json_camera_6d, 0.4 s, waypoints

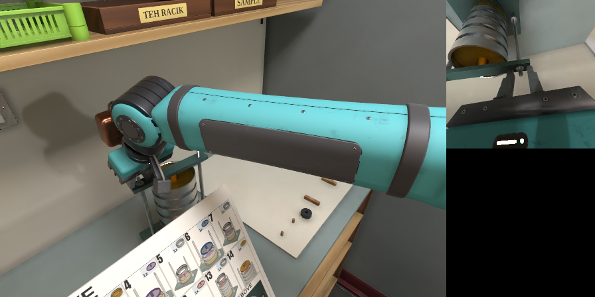R -183 64 555, -33 53 78, -69 43 -58, 27. Base. Camera 1407, -3 -83 -56
{"arm": {"position": [-0.183, 0.064, 0.555], "rotation": [0.643, 0.732, -0.226, -0.690, 0.426, -0.585], "gripper": 0.027}, "base": [0.000, 0.000, 0.000]}

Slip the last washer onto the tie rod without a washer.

{"arm": {"position": [-0.184, 0.055, 0.548], "rotation": [0.643, 0.732, -0.225, -0.690, 0.426, -0.585], "gripper": 0.028}, "base": [0.000, 0.000, 0.000]}
